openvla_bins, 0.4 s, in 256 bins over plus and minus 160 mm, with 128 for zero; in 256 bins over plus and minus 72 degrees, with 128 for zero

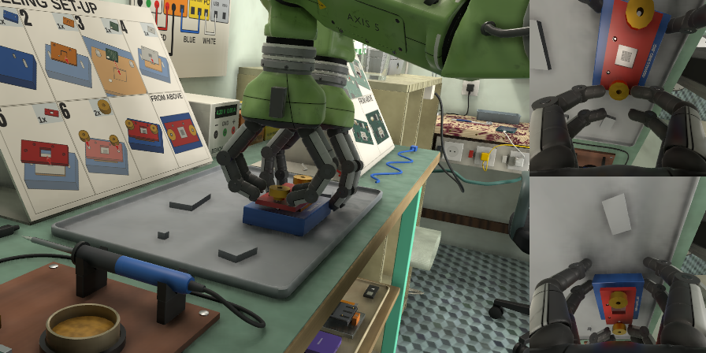R 59 22 746, -14 98 12, 91 18 -38, 72, tips 18 -44 147, 18 44 146, -18 45 146, -18 -45 146. L 13 28 630, -8 97 24, 97 13 -19, 31, tips 19 23 131, 18 -23 130, -18 -23 131, -18 23 131. Base. Camera 222, 8 -97 -24

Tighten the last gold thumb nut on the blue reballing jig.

128 128 128 128 128 128 146 128 128 128 128 128 128 128 128 128 128 129 128 128 128 128 128 125 127 57 128 126 128 128 130 129 128 130 128 128 125 128 128 128 128
